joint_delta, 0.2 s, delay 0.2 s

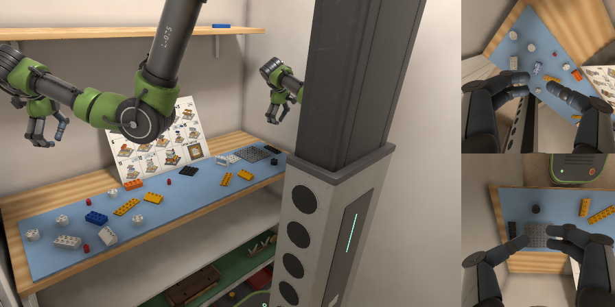R joints 11 -16 118 -38 -88 -111, 357 -342 209, 0 0 -100, -11 99 0, 23, tips 0 -21 129, 12 19 131, -12 19 131. L joints 37 15 95 41 -103 106, 501 452 275, 0 0 -100, 64 -77 0, 23, tips 0 20 130, 12 -20 131, -12 -20 131. Torso joints 825. Base. Camera -393 564 626, 68 -59 -44, -64 -76 3

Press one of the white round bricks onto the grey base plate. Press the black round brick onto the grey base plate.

R499500500499499501499t500501500i500500499m500500499 L500501498500500499499t500500500i500500500m500500500 B500499500
